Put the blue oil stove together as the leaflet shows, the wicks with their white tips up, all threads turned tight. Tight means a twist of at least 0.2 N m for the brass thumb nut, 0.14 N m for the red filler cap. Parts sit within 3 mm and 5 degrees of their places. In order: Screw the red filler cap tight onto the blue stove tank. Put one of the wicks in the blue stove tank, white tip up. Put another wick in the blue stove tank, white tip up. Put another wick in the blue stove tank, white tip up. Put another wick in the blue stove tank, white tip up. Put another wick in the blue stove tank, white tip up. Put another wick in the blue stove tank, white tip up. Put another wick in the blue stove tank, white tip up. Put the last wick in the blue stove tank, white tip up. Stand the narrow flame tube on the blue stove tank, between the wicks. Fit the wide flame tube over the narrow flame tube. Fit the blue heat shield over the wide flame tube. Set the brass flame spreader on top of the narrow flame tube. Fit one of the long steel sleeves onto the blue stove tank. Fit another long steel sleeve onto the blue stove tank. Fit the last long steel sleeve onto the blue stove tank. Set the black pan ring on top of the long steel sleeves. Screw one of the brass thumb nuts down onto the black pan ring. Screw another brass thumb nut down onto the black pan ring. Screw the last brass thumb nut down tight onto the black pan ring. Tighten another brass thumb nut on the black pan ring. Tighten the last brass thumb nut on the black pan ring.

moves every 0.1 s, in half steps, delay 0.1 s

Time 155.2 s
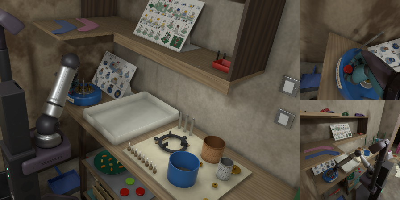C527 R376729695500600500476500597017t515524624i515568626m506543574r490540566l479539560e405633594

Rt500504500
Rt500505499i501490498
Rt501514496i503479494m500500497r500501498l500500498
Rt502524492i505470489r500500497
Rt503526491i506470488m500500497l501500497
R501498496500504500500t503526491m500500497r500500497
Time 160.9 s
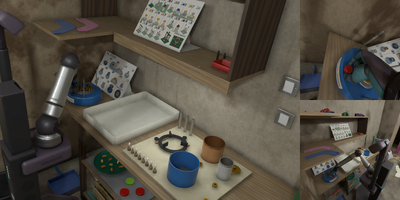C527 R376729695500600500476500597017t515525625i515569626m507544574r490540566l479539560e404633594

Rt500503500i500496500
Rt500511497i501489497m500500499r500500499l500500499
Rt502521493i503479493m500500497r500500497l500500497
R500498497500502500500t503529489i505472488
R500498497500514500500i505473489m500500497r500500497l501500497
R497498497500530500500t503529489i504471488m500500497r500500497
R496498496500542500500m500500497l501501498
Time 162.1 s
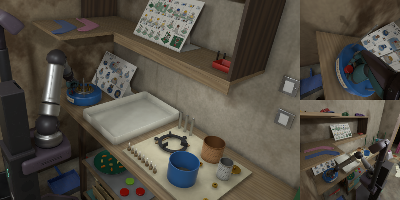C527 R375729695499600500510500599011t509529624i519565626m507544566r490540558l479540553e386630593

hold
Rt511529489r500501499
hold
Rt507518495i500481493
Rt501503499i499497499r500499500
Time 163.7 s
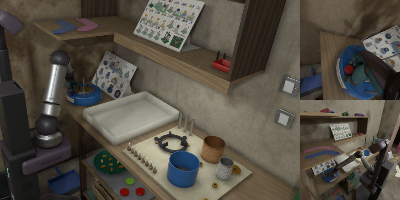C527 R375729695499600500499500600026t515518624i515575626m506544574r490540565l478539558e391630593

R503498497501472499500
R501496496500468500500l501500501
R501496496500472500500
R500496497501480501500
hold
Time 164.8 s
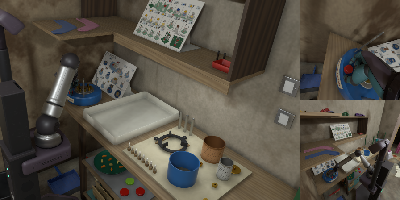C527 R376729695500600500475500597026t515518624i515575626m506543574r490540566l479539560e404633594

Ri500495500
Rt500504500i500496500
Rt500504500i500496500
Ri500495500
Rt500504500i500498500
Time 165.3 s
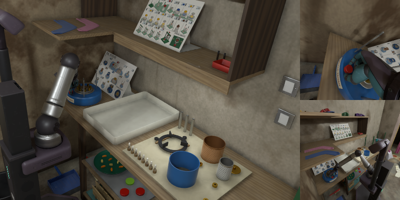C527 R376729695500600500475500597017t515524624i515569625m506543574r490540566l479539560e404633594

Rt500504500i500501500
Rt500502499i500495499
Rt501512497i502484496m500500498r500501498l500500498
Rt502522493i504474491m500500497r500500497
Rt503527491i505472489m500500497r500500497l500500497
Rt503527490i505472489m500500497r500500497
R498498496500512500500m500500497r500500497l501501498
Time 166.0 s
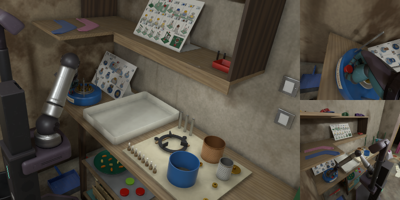C527 R376729695500600500475500597012t515528624i518565625m506543571r490540564l479539557e404633594

R496498496500528500500m500500497r500500497l501501498
R500498497500540500500m500500497r500500497l500501498
R500498497500546500500
R501498499500538500500t507527490m500500497r500501497l500500498
R503496497500530500500
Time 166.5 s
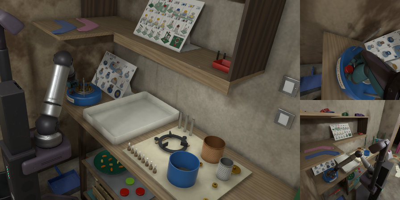C527 R375729695500600500494500600012t511528624i516565625m506543566r491540559l479541554e394630593

R503496497500522500500t511527491m500501498l500501498
R500498497500500500500i503473489m500501498r499501499
hold
Rt513527490m500501499r499501499l500500499
hold
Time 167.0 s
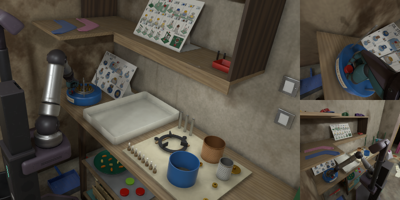C527 R376729695499600500505500600011t511528624i521565625m506544563r490542557l478542552e388630593

hold
Rt510525491r500501499
Rt505511497i498488496
Rt500499500i500501500r500499500
Rt500498500i501503500r500499501
R497498497t501496500i502504500
Rt502491500i499509500m500499504r500500503l500500502
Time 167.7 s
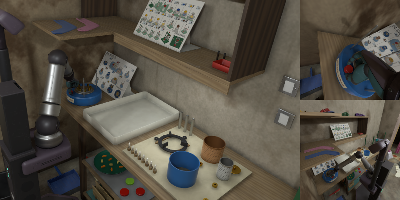C527 R375729695499600500504500600016t511525624i522567626m506545563r490542556l478541551e388630593

Rt503492500i497507500m500499506r500499504l500499503
Rt502495500i495504500m500500506r500499507l501498506
Rt501499501i495501500m500500506
Rt501500501m500500505r500500504l500500503
Ri498500500m500499504r500500502l500500502
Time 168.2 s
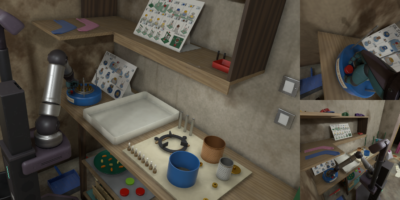C527 R375729695499600500504500600027t514517624i517575626m506544571r490540564l479539557e388630593

R500498497500492500500r500500502
R500498497500482500500i499500500
R501498496500472500500l501500501
R503498497501464499500
R503498497501464499500
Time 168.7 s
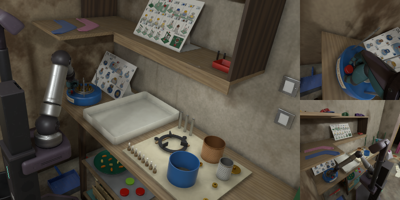C527 R375729694500600500493500600027t515518625i515575626m506543574r490540566l479539559e393630593

R501498499501470499500
R500496497500480500500
hold
hold
hold
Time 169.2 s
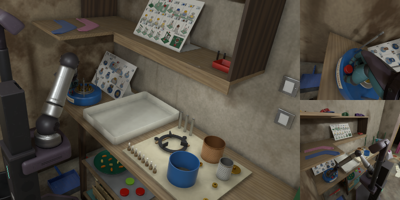C527 R376729695500600500476500597027t515518625i515575626m506543574r490540566l479539559e404633594

Rt500503500i500497500
Rt500506500i500494500
Rt500506500i500494500
Rt500506500i500494500
Rt500505500i500494500
Rt500505500i500494500
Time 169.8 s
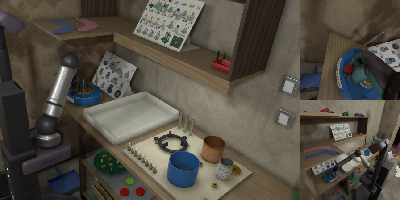C527 R376729695500600500476500597016t515525625i515568626m506543574r490540566l479539559e404633594

Rt500506499i500499499
Rt501509498i501490497r500500499
Rt502519494i503479493m500500497r500500497l500500498
Rt503527490i505470489
Rt503528489i505470488m500500497r500500497l501500497
R500498497500512500500i505471489m500500497r500500497
R500498497500526500500m500500497r500500497l501500498
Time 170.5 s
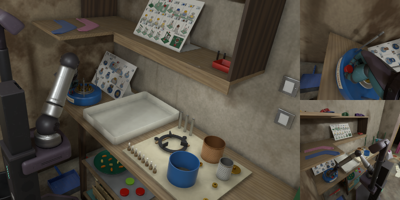C527 R376729695500600500475500597012t515528624i515566625m506543571r490540563l479539557e404633594

R498498496500540500500t503527490m500500497r500500497l500500498
R496498496500546500500
R497498497500546500500m500500497r500501497l500500498
R497498497500546500500t506527490m500500497l500501498
R500498497500548500500
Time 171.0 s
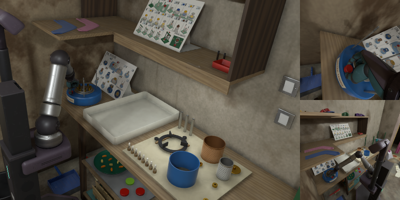C527 R376729695500600500501500600011t512529624i521565626m506543566r490540559l479540554e390630593

R500498497501548499500t511527490i499472488m500501498r500501498l500501498
R500498497501548499500
R503498497500548497500t513527490l500501499
R503498497500494500500t514528489i505473489m500501499r499501499
R504498496
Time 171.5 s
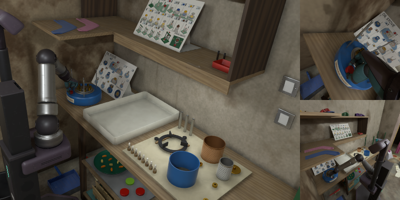C527 R374729695499600501534499594011t510528624i515565625m506544563r490542556l478541551e373630592

hold
hold
hold
R503498497500516500500
R503498497500526500500
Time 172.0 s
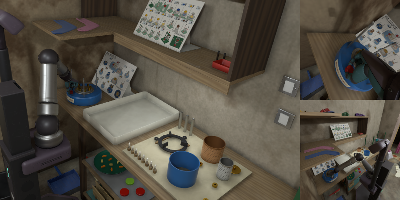C527 R375729695499600501525499597012t515529624i517565625m506545563r490542556l478542551e377630592

R503498497500526500500
hold
Rt503523491r500501500
hold
hold
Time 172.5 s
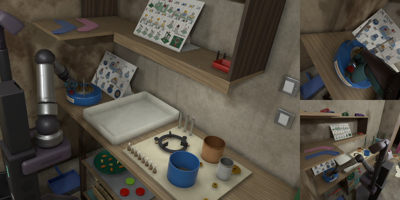C527 R374729695499600501536499593008t519531623i517564625m506545563r490543556l478542551e372631592

hold
hold
R500498497500500500500
hold
hold
hold
R500498497500500500500
Rt502523491i503474489
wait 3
R501498496t501513496i499486495
R504496496500502500500t500499500i499500500
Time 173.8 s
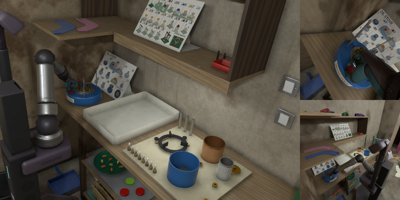C527 R374729695499600501536499593007t519532623i520562625m506545563r490543556l478542551e372631592

R505496494t500498500i500502500
R505496494499502499500t500496500i501503500
Rt499491500i500508500m500499503r500499502l500499501
Rt497490501i497510500m500499506r500500504l501497503
Rt497493501i497510500r500499504l501498505
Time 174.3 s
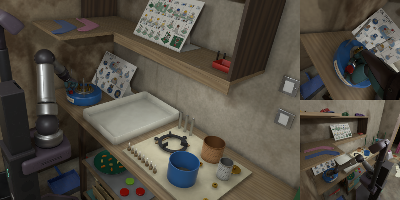C527 R375729695499600500537500593018t518524624i519570626m506544564r490542557l478541552e372631592

Ri497503500m500500506r500497504l500499503
Ri498499500m500500505r500498504l500500502
Rt499500500m500499505r500499505l500500502
R500498497500494500500r500501503
R500498497500484500500r500500502l501500502
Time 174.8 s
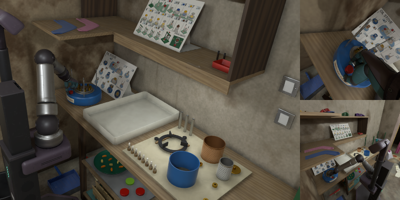C527 R375729695499600500537500593025t516519624i515574626m506543573r490540564l478539557e372631592

R503498497500472500500r500500501l501500502
R503498497500462500500
R504498496500456500500l500500501
R504498496500454500500l500500501
R503496497500458500500
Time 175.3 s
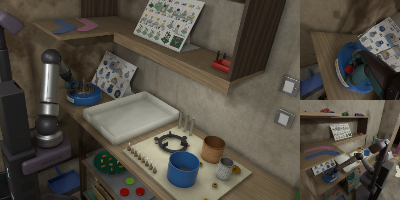C527 R375729694500600500514500599025t515519624i515574626m506543574r490540566l479539559e380630592

R503496497500466500500
R501496499500476500500
hold
hold
hold
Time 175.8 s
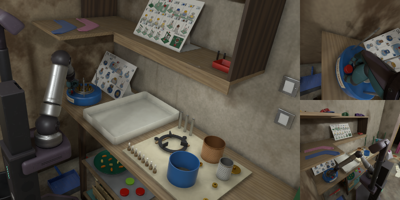C527 R376729694500600500494500600025t515519624i515574626m506543574r490540566l479539560e393630593

hold
Rt500505500i500495500
hold
Rt500505500i500495500
Rt500504500i500495500
Rt500504500i500495500
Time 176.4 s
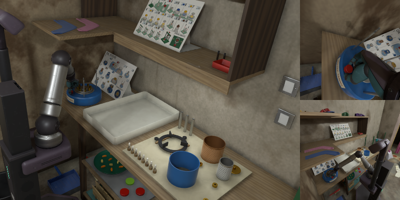C527 R376729694500600500494500600017t515524624i515569626m506543574r490540566l479539560e393630593

R501498499t500504500i500499500
Rt500501500i500497499
Rt501512497i502486496m500500499r500500499l500500499
Rt502523492i504475491m500500497r500500497l501500497
R500498497t503530488i505469487
Rm500500497r500500497l501501497
Rt503529489m500500497r500500497
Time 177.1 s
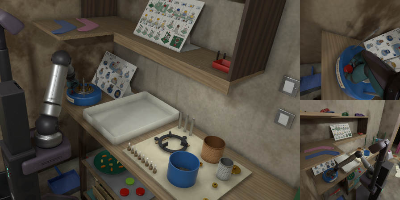C527 R376729695500600500494500600012t515528624i515566625m506543571r490540563l479539557e393630593

Rm500500497l500500498
Rm500500497r500500497l500500498
R500498497500504500500
R500498497500512500500m500500497r500501497l500501498
R500498497501518499500
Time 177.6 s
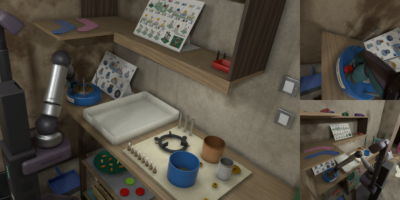C527 R376729695500600500494500600012t514528624i515566625m507543567r490540559l479540554e393630593

R503498497501522499500
R503498497500524500500t506529489m500501498r500501498l500501498
R503498497500524500500
R503498497500526500500
R506498497500526500500m500501499r499502499
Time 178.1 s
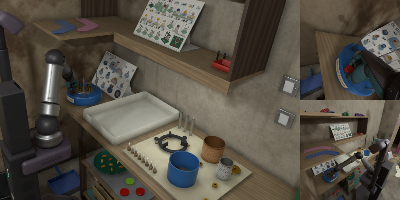C527 R375729695500600500510500600012t513528624i515566625m507544563r490542556l478541551e385630593

R506498497500522500500
R503498497500516500500
R500498497500512497500
R501498496500510497500t508530488i505471488
R501498496500510500500
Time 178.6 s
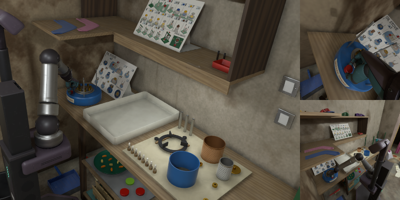C527 R376729695500600500523500597012t512528624i515566625m507545563r490543556l478542551e378630592

R500498497500508500500
R499498499500510500500t507526490i501473489
R499498499500516500500t506517495i498481494m500500499
R497498497500520500500t506514496i496484495
R497498497500522500500t508518495i497481494
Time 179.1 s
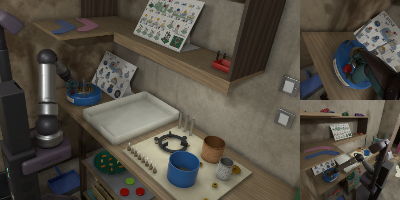C527 R376729695500600500532500595013t513528624i519566625m507545562r490543556l478542551e375630592

R500498497500524500500t510521494i501479493
R500498497500524500500t511524492i503476492m500500501
R500498497500522500500t511527490i503474490
R500498497500518500500t512530488i504472488
R500498497500514500500t513530488
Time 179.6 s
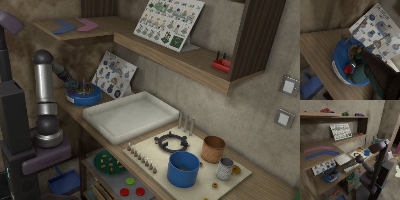C527 R376729695500600500546500589012t511528624i515565625m507545563r490543556l478542551e369632592

R500498497500498500500
Rt514530488
hold
hold
hold
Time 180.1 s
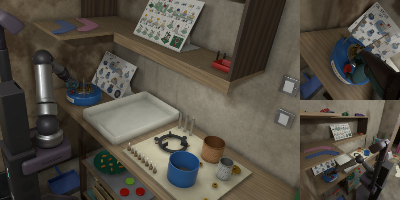C527 R377729694500600499546500589012t514528624i515564625m507545563r490543556l478542551e368632593

R500498497500500500500
hold
R499498499
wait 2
R493498502501496501500t506518495i503484495
R490496502501490501500t501503499i500497499
R490496502501488501500t500498500i500502500
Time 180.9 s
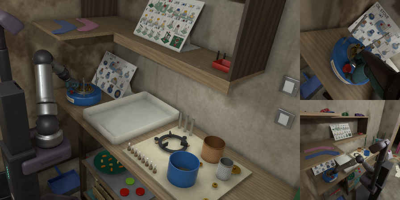C527 R377729694500600499545501589012t515528624i515565625m507545563r490543556l478542551e369632592

R490494502501488501500t501497500i500503500
R494476500t502492500i500507500m500500502r500499501l500499501
R499460499t501491500i500509500m500499505r500499502
R500462497500498500500t500494500i500506500m500498507r500498506l500499504
R500478497m500499507r500499504
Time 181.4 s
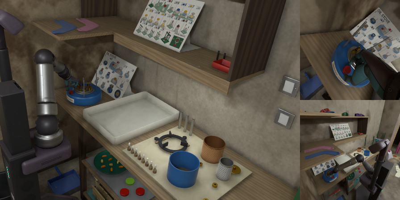C527 R376725695500600500540500592026t515519624i515575625m507544566r490542557l478541552e371630591

Rm500500506r500499507l501499506
Rt500501500
Rr500499503l501499504
Rr500500502
Rr500500501
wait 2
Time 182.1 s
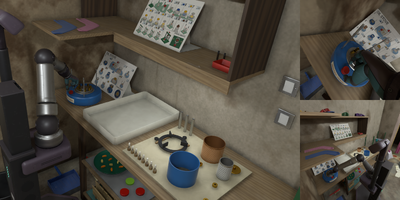C527 R376724695500600500539501592026t515518624i515575625m507544574r490540566l479539559e372629590

R503500497
hold
hold
R500498497
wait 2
R501474499t500510500i500490500
R506446500t500507499i501493499r500500499
R517412499501502499500t500502500i500497500r500499500
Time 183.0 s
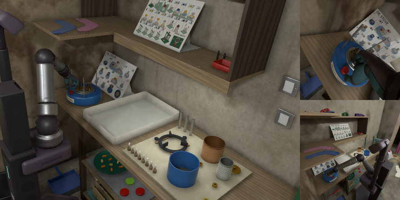C527 R376722695500600499539501592019t515523624i515570625m507544574r490540566l479539559e372629590

R532392494501504499500t500502500i500497500m499500501
R555386485500506500500t500501501i500498501r500500501
R575392474500506500500t500503500i500496500
R595410462500506500500t500503499i500496499
R606426453500506500500t501515496i502484495m500500498r500500498l500501498
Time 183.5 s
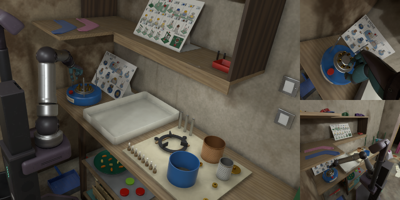C527 R386700693500600500542500591013t515527624i515566625m506544574r490540566l479539560e378624582

R612446443500506500500t500504499i500496499m501500500r500500499l501500500
R615460437500506500500t500510497i501490497m500500498r500500498l500500498
R616474430500508500500t499493503i498509503m500500501r500500501l500500501
R616482424500508500500
R613492419500508500500
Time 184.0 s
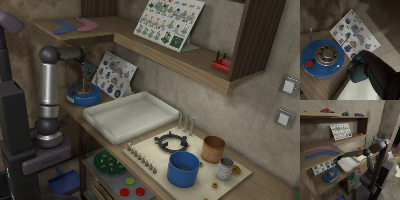C527 R411691680500600500547500588004t515533623i516560624m506544573r490540565l478539559e386618570

R611498415500508500500t500497500
R608504412500508500500i500501500
R605508409500508500500
R601512405500508500500
R598516402500508500500
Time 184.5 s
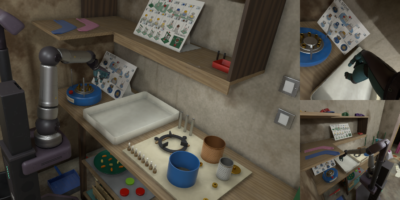C527 R434691662500600500552500586011t515528624i515565625m506544574r490540566l478539559e390615559

R595520400500508500500
R592524397500508500500
R587526393500508500500
R583528392500508500500
R580528389499508499500
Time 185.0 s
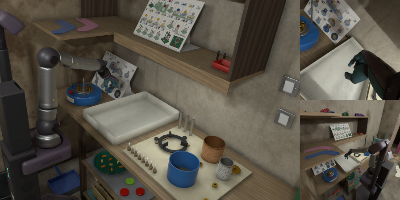C527 R454696641499600500557500582011t515528624i515565625m506544574r490540566l478539559e390614551

R577532389499508499500
R574534386500508500500
R570536385501508499500
R566536381500508500500
R560538381499508499500
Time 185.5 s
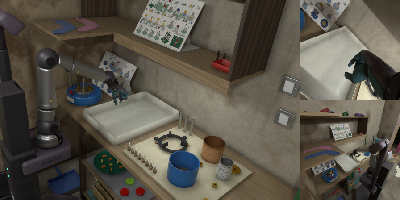C527 R470704617500600501561500579011t515528624i515565625m506544574r490540566l478539559e391614548

R559540380500508500500
R554544379500508500500
R550546378500506500500
R547548378499506499500
R541550378499506499500
